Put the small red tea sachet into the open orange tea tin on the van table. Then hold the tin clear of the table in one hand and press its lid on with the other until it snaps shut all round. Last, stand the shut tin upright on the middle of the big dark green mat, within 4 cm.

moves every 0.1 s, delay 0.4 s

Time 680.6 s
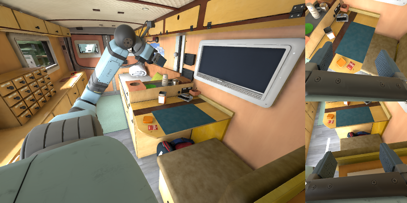C528 R608536279479542588595488528094e627576158 L502514392564549559558520421094e410568376

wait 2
L501501499499501499500
L504502497497502498500
L506504496495503498500
L508506494494505497500
L510507492492506495500e499505498
L511507489489507494500e499505498
L512507487486508493500e500506498
L513507485484509492500e499506497
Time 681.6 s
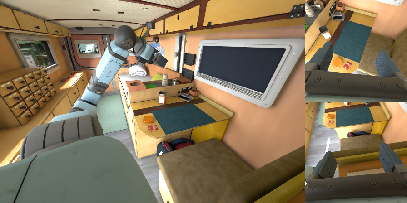C528 R608536279479542588595488528094e627576158 L504515391567550554555514418094e410569376

L514508482482510492500e500507497
L514506479480511491500e498509496
L513504478477511489500e499510495
L511501477474511489500e499511495
L510498476471512489500e501511496
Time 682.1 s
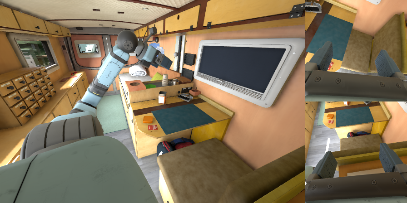C528 R608536279479542588595488528094e627576158 L511519384580551530543486411094e410572375

L508494477468512489500e500512495
L505490478465511489500e499512494
L502486481462511489500e499513493
L499483485460511490500e499514493
L497479491457511490500e499514493
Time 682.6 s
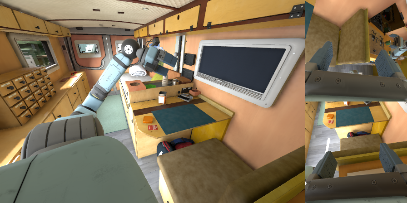C528 R608536279479542588595488528094e627576158 L518520371592538489516438423094e409577373

L494477498455512491500e499514492
L492476506453512492500e499514491
L490477515450512493500e498515490
L489480524449513494500e498515490
L489484533448513494500e498515490
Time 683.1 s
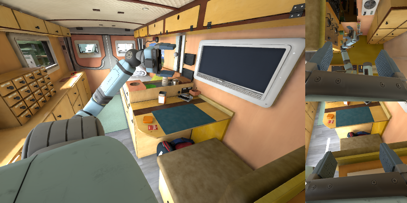C528 R608536279479542588595488528094e627576158 L517510363589497455490401488094e409584369

L489490541447513495500e498515489
L490498547446515496500e499516488
L492506551446516496500e499515488
L494516554445516497500e498515488
L496526554446516497500e498514488
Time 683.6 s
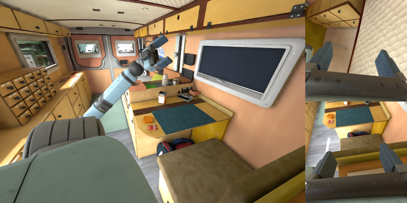C528 R608536279479542588595488528094e627576158 L512500375576444466488437576094e408591364

L499535552447516497500e498514487
L501544548447517497500e498513487
L504551541447517496500e498513487
L506556534448517496500e498513487
L508560527449518496500e499512487
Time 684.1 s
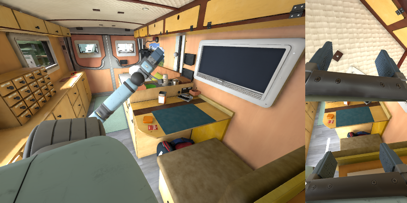C528 R608536279479542588595488528094e627576158 L509508404568428515516534593094e407599358

L509561519451517496500e498511487
L510560509453518496500e498510488
L510558501455517496500e499511487
L510557495457517497500e498509488
L509559489456517499500
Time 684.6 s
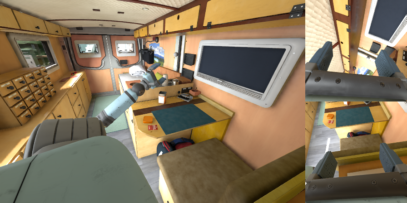C528 R608536279479542588595488528094e627576158 L511537423576458550541590515094e405605350

L506563486456515503500
L500564485462512510500e489497493
L494562487469509515500e487492496
L488557490475506518500e486488499
L484552492479504519500e487486502
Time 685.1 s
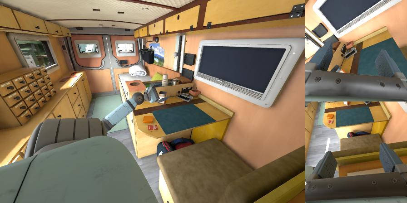C528 R608536279479542588595488528094e627576158 L517570422590496542535563431094e404610344

L481546493482502519500e488487502
L480540493484501518500e489487502
L480534493486500516500e490488502
L481528494488500513500e492490502
L483523495490500511500e494492502
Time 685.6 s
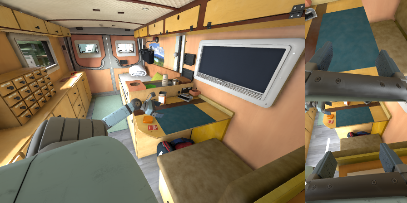C528 R608536279479542588595488528094e627576158 L511602415589541522512525404094e397606342

L486518496492499510500e495493502
L490513496495499508500e497495501
L493508497497500505500
L496504499498500502500
hold
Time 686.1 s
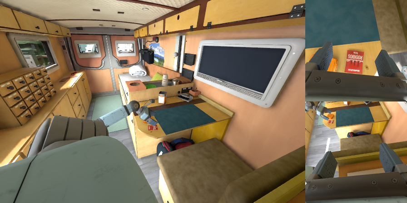C528 R608536279479542588595488528094e627576158 L501618412575566509508504400094e392601342

hold
L504504500500500500471
L509510501
L513518502500499500500
L515524501
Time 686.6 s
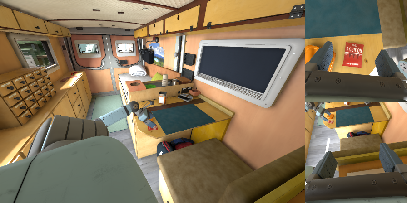C528 R608536279479542588595488528094e627577158 L498622411570571506509500400094e391599342

L512521500
L506515501
L502507500
hold
hold
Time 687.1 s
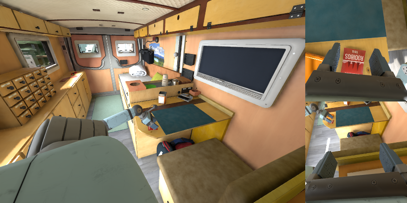C528 R608536279479542588595488528094e627576158 L504630412570571507510500400065e395602344

hold
L500501500500500500497
hold
L500500500
L500500500500500500497
hold
L500500500500500500497
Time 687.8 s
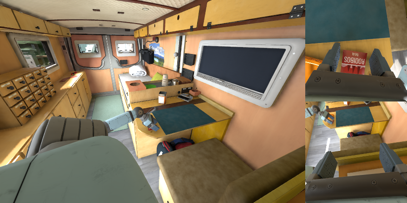C528 R608536279479542588595488528094e627577158 L505633412570571507510500400065e396603344

hold
L500500500500500500497
hold
L500500500500500500497
hold
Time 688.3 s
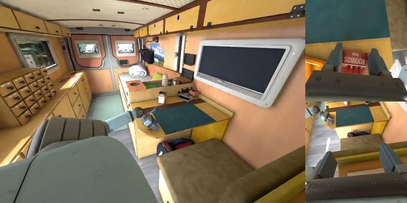C528 R608536279479542588595488528094e627577158 L505633412570571507510500400056e396603344

L500500500500500500497
hold
L500500500500500500497
hold
hold
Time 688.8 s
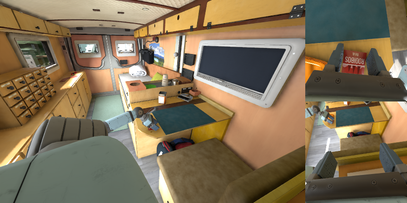C528 R608536279479542588595488528094e627577158 L505633412570571507510500400052e396603344

L500500500500500500497
hold
hold
hold
L500500500500500500497
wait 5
L500494500
L500487501
L501477503501499499500
L502469508502497498500
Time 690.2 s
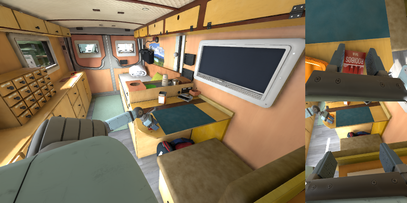C528 R608536279479542588595488528094e627577158 L505633412570571507510500400047e396603344

L504469520504492495500e502495508
L507473530506488493500e507501507
L508479535507486492500e512507505
L508481536507485491500e514510504
L507482535507486491500
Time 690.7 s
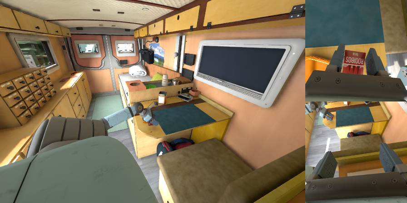C528 R608536279479542588595488528094e627577158 L506622415572569511514502401047e396601346

L507482535507486491500
L507482536507485491500e524517503
L507482536508485491500e536528498
L506482535508485492500e549537493
L506482535507486492500e559538492
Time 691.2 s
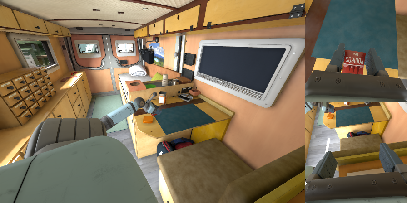C528 R608536279479542588595488528094e627576158 L510610434575554538539510409047e402604349

L506482535507486491500e565533493
L507482535508485491500e570527494
R500500500 L506481535508485491500e574520495
L506482533507486492500e575512497
L506484530506487493500e568504498
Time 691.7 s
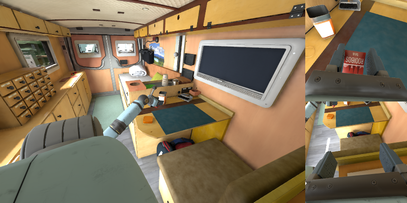C528 R608536279480542588595488528094e627576158 L513600453569535564564512424047e423619348

L505487525505488494500e558499499
L503491518504492495500e543497499
L502495510502495497500e528497499
L501498505501497499500e514498499
Le505500499
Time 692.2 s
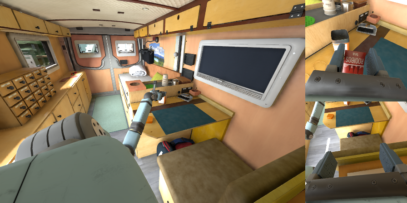C528 R608536279480542588595488528094e627576158 L516590471554516583583510444047e461627347

hold
hold
L501500505501499500500e507497501
L502500511501498499500e516494503
L504500521502497498500e523488509
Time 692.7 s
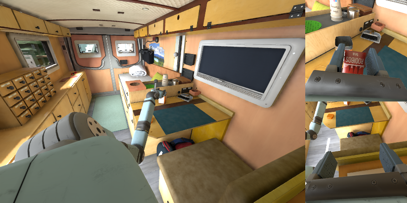C528 R608536279479542588595488528094e627576158 L517588475548512587587508451047e474626347

L506501531502495497500e522483516
L508501540503493496500
L509501547504492495500
L509501549504492495500
L509501548504492495500
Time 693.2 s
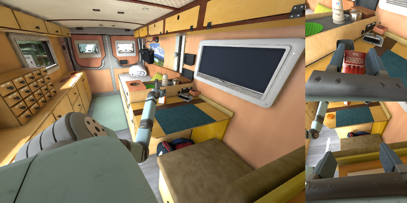C528 R608536279479542588595488528094e627576158 L518588482546509589588507454047e480623349

L508507542503493496500
L506516532503494497500
L501525517
L497528505
L498523500
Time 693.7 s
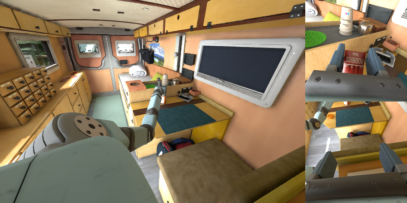C528 R608536279480542588595488528094e627576158 L523589507533498594594501467047e487605364

L499515499
L499507499
L500502500
hold
hold
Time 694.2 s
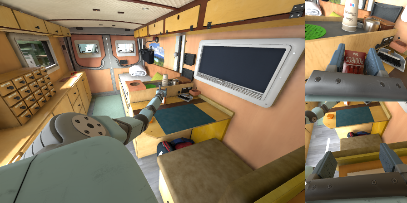C528 R608536279479542588595488528094e627576158 L524601513529496596596500471047e479595374

L500500500500500500540
L500500500500500500540
L500500500500500500540
L500500500500500500525
hold
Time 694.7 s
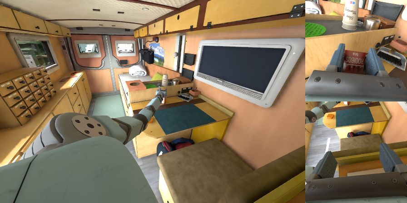C528 R608536279479542588595488528094e627576158 L524602513529496596596500471047e478595375

hold
hold
hold
hold
hold
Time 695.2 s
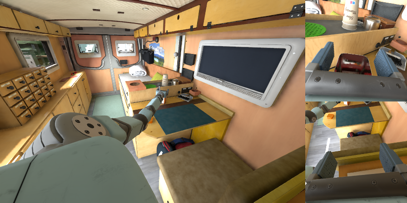C528 R608536279479542588595488528094e627576158 L524602513529496596596500471093e478595375

L500499500
L501495499498500500500
L501492499496500501500
L501489498493500502500
L499488498490500503500e544496487
L499493496487500504500e546487490
L498497496484499505500e542480493
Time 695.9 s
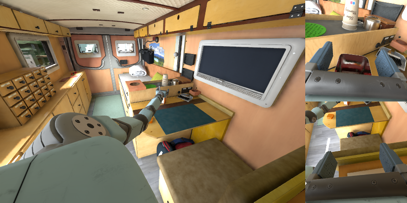C528 R608536279479542588595488528094e627576158 L524601513529497596596500471093e480596374

L499499495483499505500e534477497
L499498495483500505500
L498497495485500505500
L498498496488499504500
L499498497491499503500
